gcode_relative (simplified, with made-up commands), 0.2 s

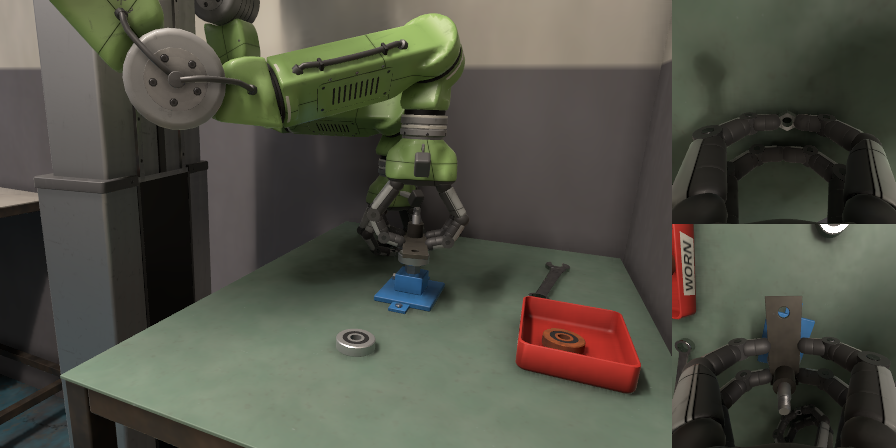R 338 -26 76, 0 -1 -100, -99 -10 0, 25, tips 19 -20 130, 18 21 129, -18 21 129, -18 -21 130. L 281 182 -4, 0 0 -100, -83 -56 0, 12, tips 19 17 129, 18 -11 129, -18 -6 127, -18 5 126. Base. Camera 373 -645 260, -22 94 -25, 97 24 3

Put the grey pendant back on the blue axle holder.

T1 G91 G1 X0.0 Y0.0 Z0.0 A0.0 B0.0 C0.0 S10.1
T2 G91 G1 X0.0 Y0.0 Z0.0 A0.0 B0.0 C0.0 S0.0
T2 M100 (ring) 0.0 -0.1 1.2
